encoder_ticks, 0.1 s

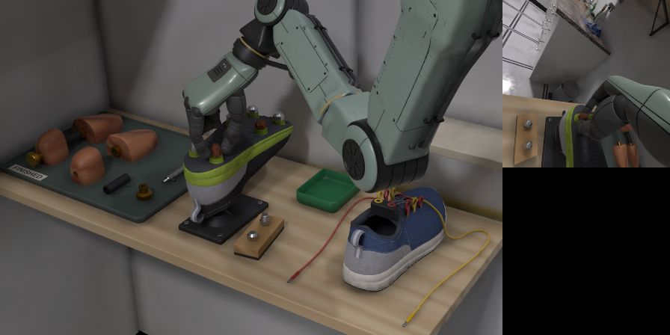R joints 34 19 95 38 -101 -79, 577 -189 976, 13 -9 -99, 59 81 0, 7, tips 21 38 148, 21 75 150, 9 54 76, -13 51 67. Torso joints 754. Camera -183 850 1647, 48 -73 -49, -85 -53 -4
2436,2269,3132,2476,894,1148,7,21,38,148,21,75,150,9,54,76,-13,51,67,754

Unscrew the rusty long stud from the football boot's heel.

2416,2212,3218,2392,990,1368,11,21,36,148,21,77,150,9,54,76,-13,51,68,754
